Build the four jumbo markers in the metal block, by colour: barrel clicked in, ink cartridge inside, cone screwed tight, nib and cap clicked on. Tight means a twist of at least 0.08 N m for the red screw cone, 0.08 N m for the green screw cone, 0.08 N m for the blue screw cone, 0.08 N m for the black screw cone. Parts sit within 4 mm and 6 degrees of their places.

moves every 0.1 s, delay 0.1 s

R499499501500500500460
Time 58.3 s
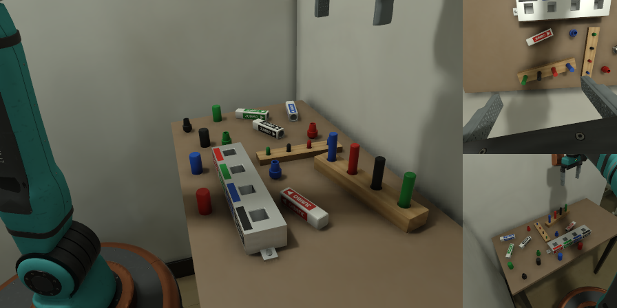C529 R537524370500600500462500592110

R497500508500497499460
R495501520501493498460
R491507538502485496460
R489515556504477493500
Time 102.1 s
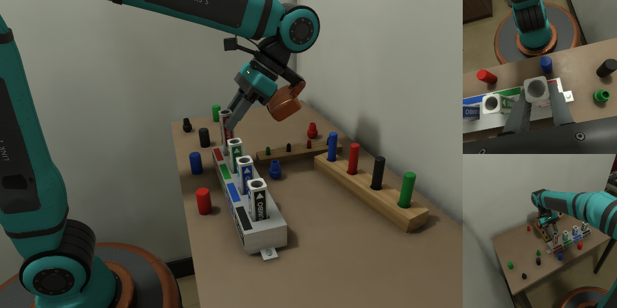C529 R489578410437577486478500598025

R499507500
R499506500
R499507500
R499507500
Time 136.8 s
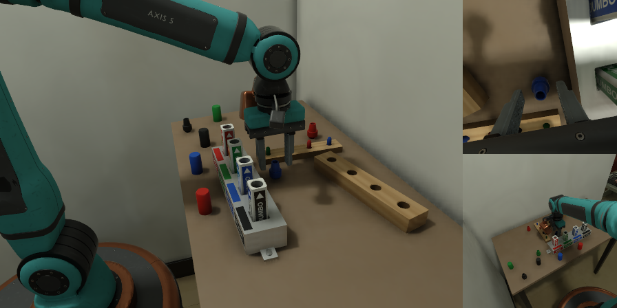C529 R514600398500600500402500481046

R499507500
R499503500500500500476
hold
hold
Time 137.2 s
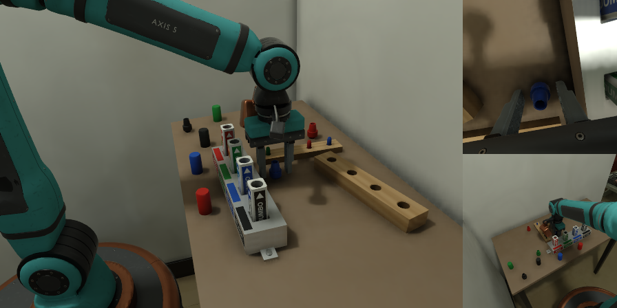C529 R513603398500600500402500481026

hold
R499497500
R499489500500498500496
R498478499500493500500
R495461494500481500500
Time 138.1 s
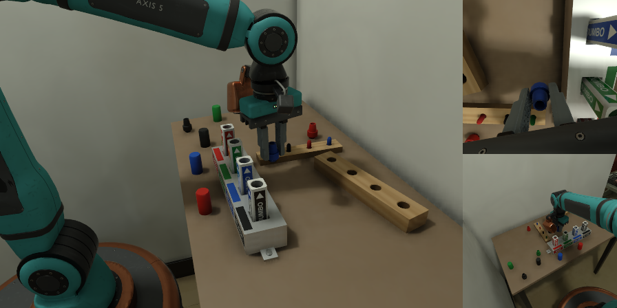C529 R510586394500600500415500447025

R472461458499450500500
R471471457499456500500
R474482460499464500500
R479494469499474500500
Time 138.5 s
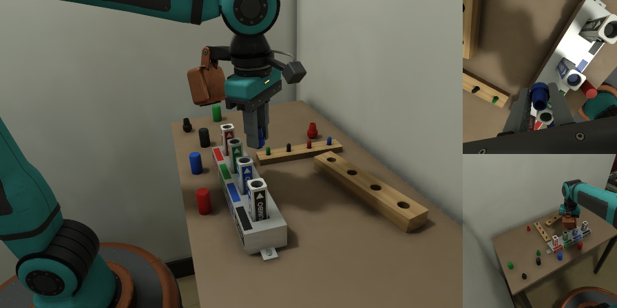C529 R503575383501600501449501414025

R486502479499483500500
R491505488
hold
hold
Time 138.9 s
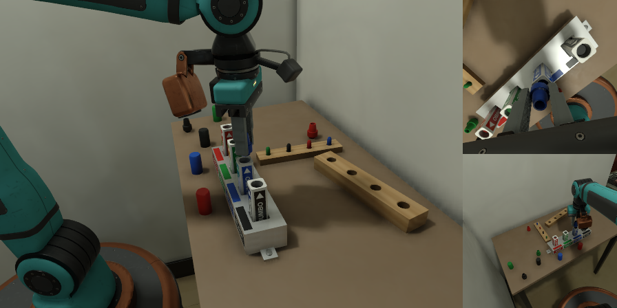C529 R498574374500600500471500404025

R499499499500499500500
hold
hold
hold
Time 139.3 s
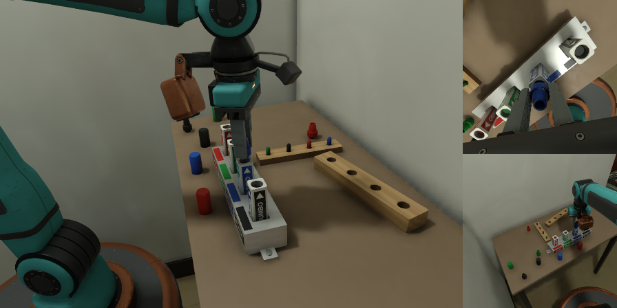C529 R497575374500600500472500404025

R499502500
R499504500
R499506500
R500505500500504500500
R499504500500522500500
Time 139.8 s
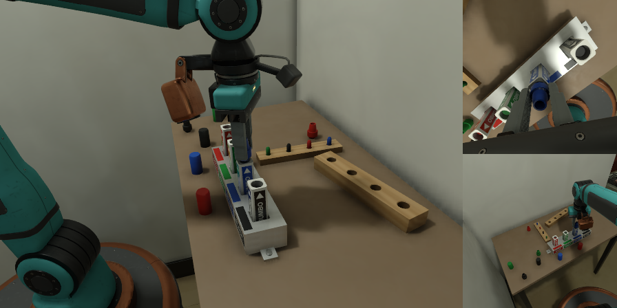C529 R497576374500600500472500404025

R499502500500543500500
R499501500500559500500
R499501500500567500500
R499501500500570500500
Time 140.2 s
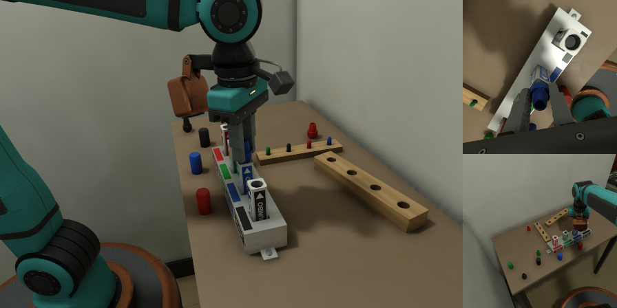C529 R498576374500600500433500426025

R499501500500571500500
R499501500500571500500
R499501500500571500500
R499501500500571500500
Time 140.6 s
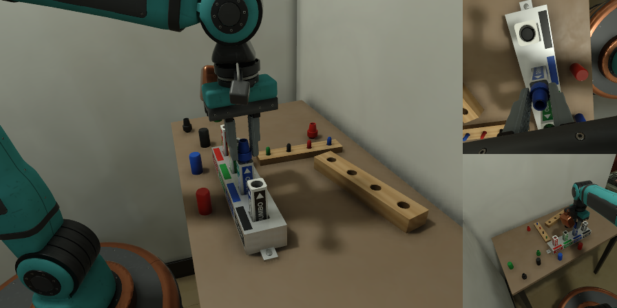C529 R498577374500600500400500495025

R499501500500571499500
R499501500500571499500
R499501500500570499500
R499501500500570500500
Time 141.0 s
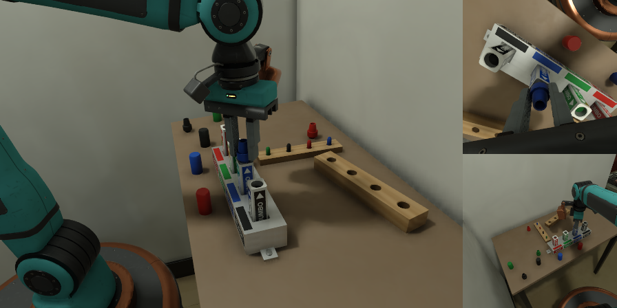C529 R498577374500600500426500568025

R499501500500571499500
R499501500500571499500
R499501500500571499500
R499501500500571500500
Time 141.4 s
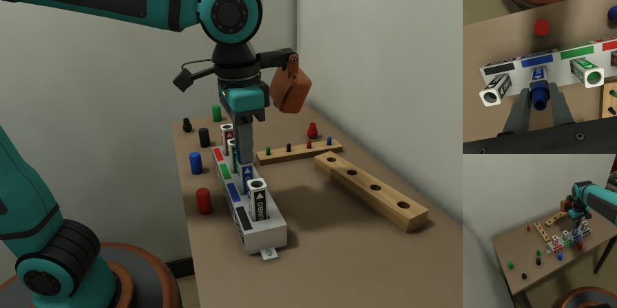C529 R497577374500600500486500599025

R499501500500571500500
R499501500500571500500
R499501500500571500500
R499501500500571500500
